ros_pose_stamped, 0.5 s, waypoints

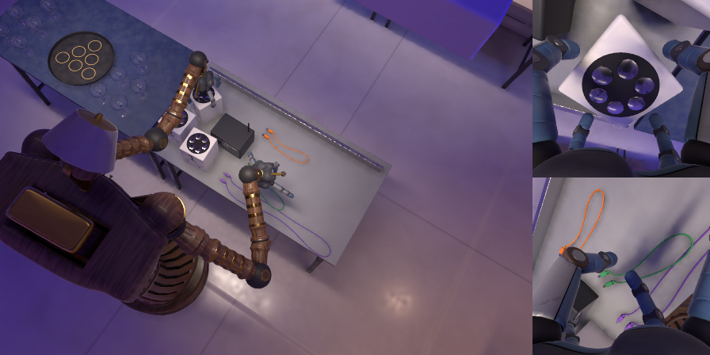R 580 -438 977, 49 -19 -85, -81 27 -53, 24, tips 0 -22 179, 146 0 157, 0 22 179, -146 0 157. L 818 88 956, 0 0 -100, -90 44 0, 152, tips 0 86 179, 86 0 179, 0 -86 179, -86 0 179. Base. Camera -127 -674 2877, 33 12 -93, 47 -88 5
right_pose: {position: {x: 0.5798, y: -0.4377, z: 0.9774}, orientation: {x: -0.560, y: 0.782, z: -0.229, w: 0.150}}
right_gripper: {position: 0.0237}
right_thumb: {thumb_x: 0.0000, thumb_y: -0.0216, thumb_z: 0.1788}
right_index: {index_x: 0.1463, index_y: 0.0000, index_z: 0.1572}
right_middle: {middle_x: 0.0000, middle_y: 0.0217, middle_z: 0.1787}
right_ring: {ring_x: -0.1463, ring_y: 0.0000, ring_z: 0.1572}
left_pose: {position: {x: 0.8180, y: 0.0882, z: 0.9556}, orientation: {x: -0.528, y: 0.849, z: 0.001, w: 0.001}}
left_gripper: {position: 0.1523}
left_thumb: {thumb_x: 0.0000, thumb_y: 0.0859, thumb_z: 0.1787}
left_index: {index_x: 0.0859, index_y: 0.0000, index_z: 0.1788}
left_middle: {middle_x: 0.0000, middle_y: -0.0859, middle_z: 0.1788}
left_ring: {ring_x: -0.0863, ring_y: 0.0001, ring_z: 0.1788}
base: {forward: 0.0000, left: 0.0000, turn_left: 0.000}

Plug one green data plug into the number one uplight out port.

right_pose: {position: {x: 0.5799, y: -0.4377, z: 0.9771}, orientation: {x: -0.560, y: 0.782, z: -0.229, w: 0.150}}
right_gripper: {position: 0.0239}
right_thumb: {thumb_x: 0.0000, thumb_y: -0.0214, thumb_z: 0.1792}
right_index: {index_x: 0.1470, index_y: 0.0000, index_z: 0.1572}
right_middle: {middle_x: 0.0000, middle_y: 0.0220, middle_z: 0.1788}
right_ring: {ring_x: -0.1470, ring_y: 0.0000, ring_z: 0.1572}
left_pose: {position: {x: 0.8184, y: 0.0884, z: 0.9345}, orientation: {x: -0.528, y: 0.850, z: 0.000, w: 0.002}}
left_gripper: {position: 0.1518}
left_thumb: {thumb_x: 0.0000, thumb_y: 0.0858, thumb_z: 0.1788}
left_index: {index_x: 0.0855, index_y: 0.0000, index_z: 0.1788}
left_middle: {middle_x: 0.0000, middle_y: -0.0855, middle_z: 0.1788}
left_ring: {ring_x: -0.0859, ring_y: 0.0000, ring_z: 0.1788}
base: {forward: 0.0000, left: -0.0001, turn_left: 0.000}
